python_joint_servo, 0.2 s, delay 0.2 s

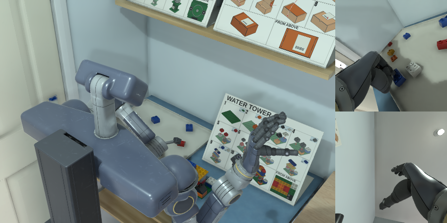R joints 23 20 24 144 33 -13 -50, 294 -415 530, 53 -74 42, -13 41 90, 96, tips 15 -12 123, 21 106 124, 4 106 125, -13 107 122, -28 104 102. L joints 24 85 -122 108 48 -113 153, 428 228 35, 16 30 -94, -45 -83 -34, 0, tips 21 -44 80, 17 -47 124, 6 -44 74, -10 -40 66, -22 -38 60. Torso joints 544. Base. Camera -584 -744 1229, 62 53 -58, 65 -76 1
right.servo_j([0.401, 0.340, 0.415, 2.507, 0.571, -0.222, -0.866])
right.gripper.move(0.096)
right.move_thumb(0.015, -0.012, 0.123)
right.move_index(0.021, 0.106, 0.124)
right.move_middle(0.004, 0.106, 0.125)
right.move_ring(-0.013, 0.107, 0.122)
right.move_little(-0.028, 0.104, 0.102)
left.servo_j([0.417, 1.484, -2.128, 1.890, 0.834, -1.970, 2.669])
left.gripper.move(0.000)
left.move_thumb(0.021, -0.044, 0.080)
left.move_index(0.017, -0.047, 0.124)
left.move_middle(0.006, -0.044, 0.074)
left.move_ring(-0.010, -0.040, 0.066)
left.move_little(-0.022, -0.038, 0.060)
torso.move(0.544)
base.move(0.000, 0.000, 0.000)

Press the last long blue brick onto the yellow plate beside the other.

right.servo_j([0.397, 0.349, 0.418, 2.507, 0.566, -0.230, -0.863])
left.servo_j([0.473, 1.517, -2.165, 1.930, 0.821, -1.931, 2.671])
left.move_index(0.017, -0.049, 0.125)
left.move_middle(0.006, -0.044, 0.075)
torso.move(0.543)
